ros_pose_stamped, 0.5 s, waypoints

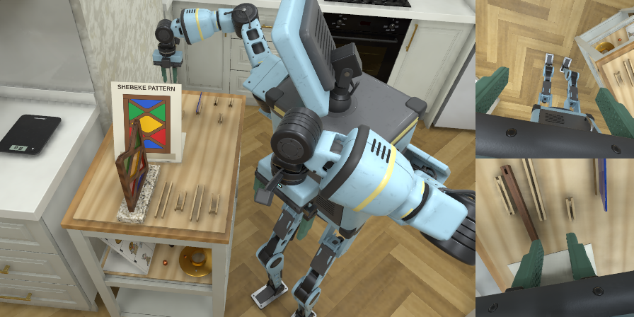R 100 -749 1056, 1 2 -100, -71 71 0, 30. L 402 141 1324, 1 -1 -100, 0 -100 1, 110. Base. Camera 773 402 1919, -48 -51 -71, -76 65 4
right_pose: {position: {x: 0.0998, y: -0.7492, z: 1.0557}, orientation: {x: -0.382, y: 0.924, z: 0.006, w: 0.010}}
right_gripper: {position: 0.0300}
left_pose: {position: {x: 0.4016, y: 0.1408, z: 1.3236}, orientation: {x: 1.000, y: 0.001, z: 0.004, w: 0.003}}
left_gripper: {position: 0.1100}
base: {forward: 0.0000, left: 0.0000, turn_left: 0.000}

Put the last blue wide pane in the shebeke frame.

right_pose: {position: {x: 0.0997, y: -0.7496, z: 0.9917}, orientation: {x: -0.382, y: 0.924, z: 0.001, w: -0.001}}
left_pose: {position: {x: 0.4017, y: 0.1406, z: 1.3236}, orientation: {x: 1.000, y: 0.001, z: 0.004, w: 0.003}}
base: {forward: -0.0001, left: -0.0001, turn_left: 0.000}
